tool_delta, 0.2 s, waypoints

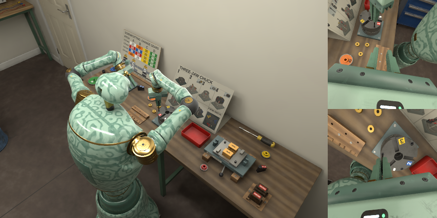R -70 1062 1110, 0 100 0, 99 0 14, 5. L -232 981 1196, 51 70 -50, -70 0 -72, 22. Base. Camera 1212, -2 71 71, 100 3 0

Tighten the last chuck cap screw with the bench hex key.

R500501502500500559496 L500500500 B500500500
